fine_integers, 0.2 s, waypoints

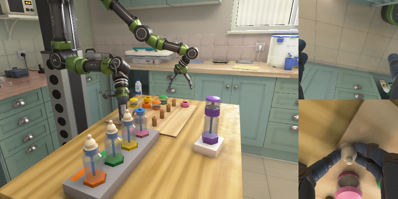R 416 -340 886, 0 0 -100, -44 90 0, 20, tips 0 -19 146, 12 18 147, -12 18 147. L 601 221 895, 0 0 -100, -100 0 0, 126, tips 0 75 145, 12 -74 147, -12 -74 147. Base. Camera 748 -1087 1262, -26 91 -33, 96 26 -2
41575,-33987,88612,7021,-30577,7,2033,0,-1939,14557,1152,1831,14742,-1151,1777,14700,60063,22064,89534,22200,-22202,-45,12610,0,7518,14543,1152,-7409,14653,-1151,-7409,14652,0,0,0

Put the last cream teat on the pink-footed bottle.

41573,-33974,88850,7019,-30576,12,428,0,-939,14257,1152,1031,14442,-1151,1077,14500,60065,22062,89542,22196,-22198,-55,12610,0,7519,14542,1151,-7410,14652,-1152,-7410,14652,9,0,2
